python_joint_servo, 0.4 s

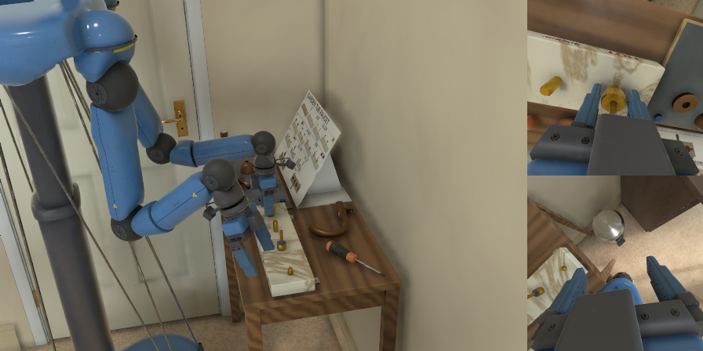R joints 40 -10 140 0 -108 0, 330 -426 219, 29 -24 -93, -64 -77 0, 94. L joints -26 15 85 0 -100 -160, 487 22 72, 0 0 -100, 10 100 0, 43. Torso joints 771. Base. Camera 52 -1477 1009, 24 85 -47, 95 -30 -6
right.servo_j([0.702, -0.168, 2.437, 0.005, -1.883, -0.005])
right.gripper.move(0.094)
left.servo_j([-0.446, 0.267, 1.485, -0.002, -1.750, -2.791])
left.gripper.move(0.043)
torso.move(0.771)
base.move(0.000, 0.000, 0.000)

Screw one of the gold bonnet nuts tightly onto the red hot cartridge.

right.servo_j([0.703, -0.169, 2.438, 0.006, -1.883, -0.006])
left.servo_j([-0.441, 0.293, 1.447, -0.002, -1.740, -1.886])
